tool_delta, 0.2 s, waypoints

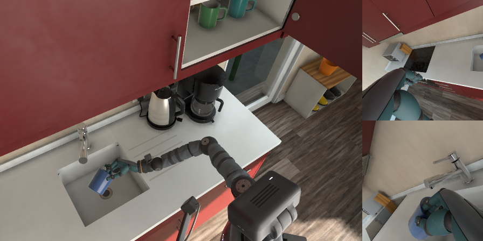R -195 1176 601, -68 20 -71, -73 -4 68, 0, tips 19 43 123, 19 66 129, 5 51 119, -12 47 115, -36 121 88. L -30 656 132, 0 100 0, 99 0 -16, 96, tips 15 12 123, 21 -106 124, 4 -106 125, -13 -107 122, -28 -104 102. Camera 1484, 8 78 63, 99 -10 0

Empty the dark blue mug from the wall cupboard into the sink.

R510502497497517511499t492521489i502490498m500497499r502491493l500500500 L500500500500500500500
